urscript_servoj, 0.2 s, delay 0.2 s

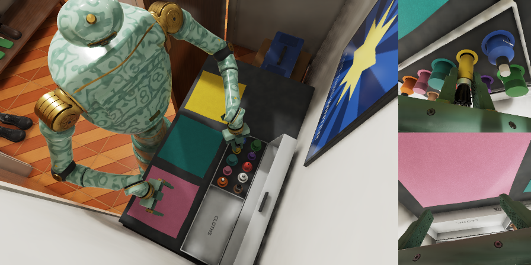R joints -3 31 -22 116 46 -83 33, 379 -219 92, 44 18 -88, -38 92 0, 110. L joints 30 35 -53 95 59 -78 40, 459 173 77, 32 -18 -93, 48 88 -1, 23. Torso joints 505. Base. Camera 635 -207 1299, -27 24 -93, 75 66 -5
servoj([-0.0557, 0.5461, -0.3815, 2.0305, 0.8041, -1.4465, 0.5780]) # right
rq_move(0) # right
servoj([0.5210, 0.6022, -0.9221, 1.6572, 1.0267, -1.3645, 0.6954]) # left
rq_move(202) # left
set_torso([0.505])
set_base([0.000, 0.000, 0.0000])

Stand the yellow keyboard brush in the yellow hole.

servoj([0.5142, 0.5951, -0.9251, 1.6331, 1.0107, -1.3381, 0.6774]) # left
rq_move(210) # left
